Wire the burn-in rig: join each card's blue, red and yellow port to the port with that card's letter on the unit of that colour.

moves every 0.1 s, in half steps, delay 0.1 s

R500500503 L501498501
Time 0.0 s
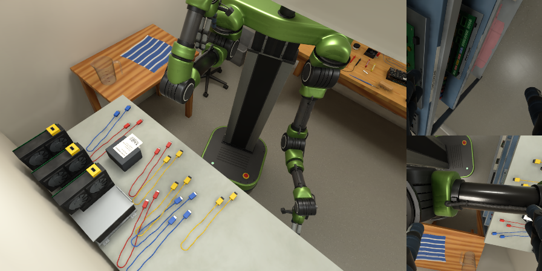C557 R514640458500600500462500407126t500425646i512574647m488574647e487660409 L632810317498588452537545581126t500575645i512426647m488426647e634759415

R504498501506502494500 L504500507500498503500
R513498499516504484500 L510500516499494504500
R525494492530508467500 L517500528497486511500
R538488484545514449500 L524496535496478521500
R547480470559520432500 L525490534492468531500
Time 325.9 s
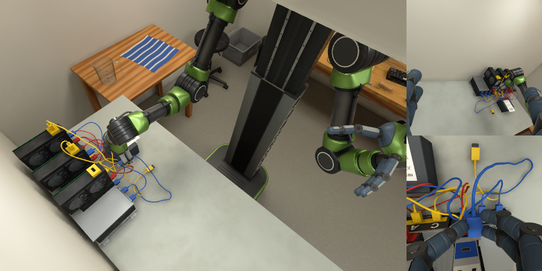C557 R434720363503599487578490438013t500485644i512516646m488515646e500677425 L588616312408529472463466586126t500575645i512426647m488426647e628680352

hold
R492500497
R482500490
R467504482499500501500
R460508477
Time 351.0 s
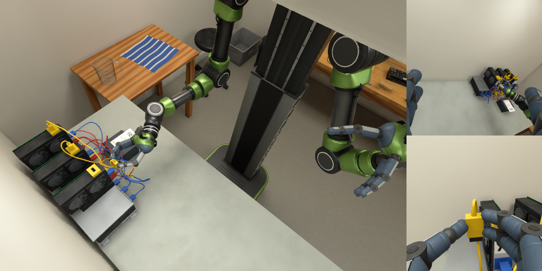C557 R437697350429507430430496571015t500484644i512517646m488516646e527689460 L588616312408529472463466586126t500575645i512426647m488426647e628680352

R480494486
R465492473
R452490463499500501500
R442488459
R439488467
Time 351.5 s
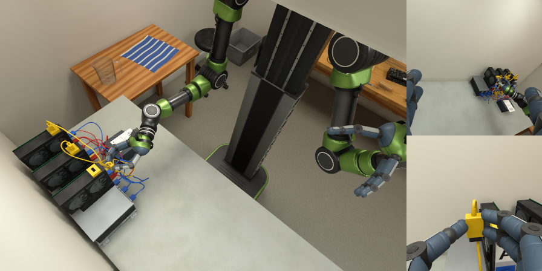C557 R431696345429506430430496571015t500484644i512517646m488516646e521689454 L588616312408529472463466586126t500575645i512426647m488426647e628680352

R439492487
R441496508
R445498527
R452500534
R460500534500502500500
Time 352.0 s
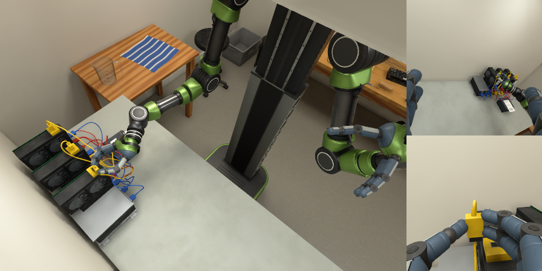C557 R420695344429506430430496571015t500484644i512517646m488516646e514688450 L588616312408529472463466586126t500575645i512426647m488426647e628680352

R472502525
R484500516
hold
hold
Ri500472486
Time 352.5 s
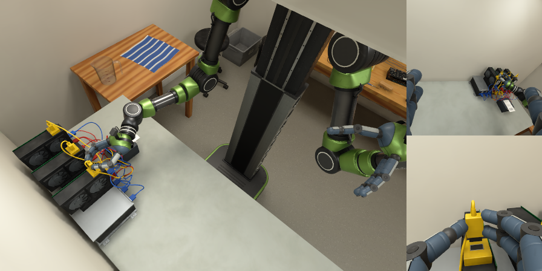C557 R416696347428506431430496572015t500484644i512517646m488516646e513687450 L588616312408529472463466586126t500575645i512426647m488426647e628680352

hold
hold
R501508504501500501500
R503516506
R503522506503500503500
R501522504t500529485
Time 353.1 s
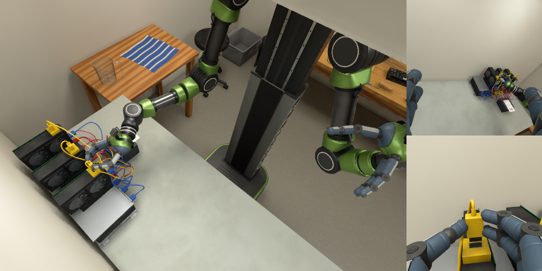C557 R416697348428506431430495572015t500484644i512517646m488516646e513687450 L588616312408529472463466586126t500575645i512426647m488426647e628680352

R499516501
R496512496
R496512496
R499516499
R500528503501500499500
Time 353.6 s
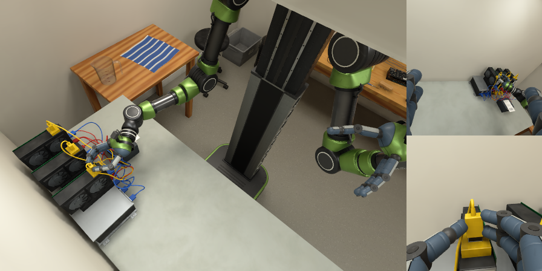C557 R415700347428506431431494572015t500484644i512516645m488516646e513687449 L588616312408529472463466586126t500575645i512426647m488426647e628680352

R500540503504500496500
R500550503506500494500
R499556501506500492500
R500552503t500532481i500475489m500472487
R500550503
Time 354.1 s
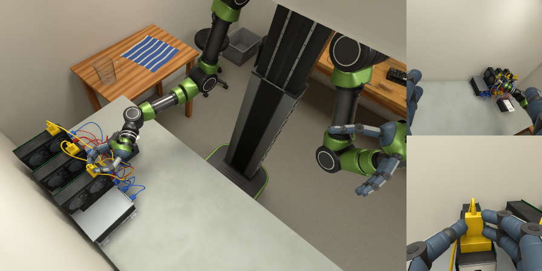C557 R415702347428506431431494572015t500484644i512517645m488516646e512687449 L589616313408529472463466587126t500575645i512426647m488426647e628680352

R501534504504500496500
R501516504501500496500
R501504504500498497500
R501494504499498499500
R501494504
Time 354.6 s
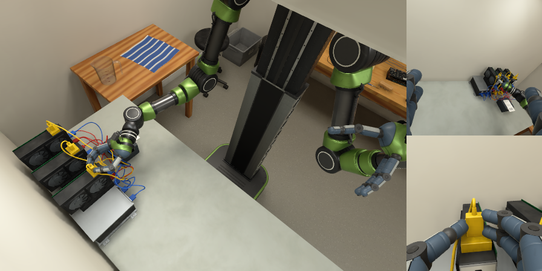C557 R416702347428506431430494572015t500484644i512517646m488516646e512687449 L589616313408529472463466586126t500575645i512426647m488426647e628681352

hold
hold
hold
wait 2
Rt500529484i500476489m500474488
Rt500515493i500487495m500487494
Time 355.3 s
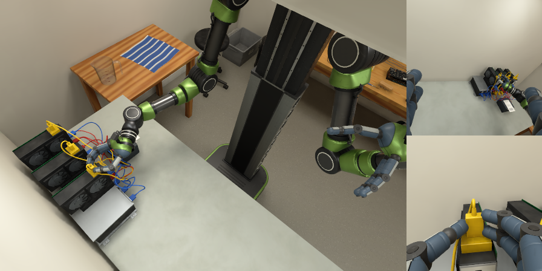C557 R416702347429506430430495571015t500484644i512517646m488516646e513687449 L588616312408529472463466586126t500575645i512426647m488426647e628680351

Rt500498500i500501499m500501499
Rt500492502i500506501m500507500
Rt500491502i500506501m500507501
Rt500492502i500505501m500507501
Rt500497500i500502500m500503500
Rt500501500m500500499
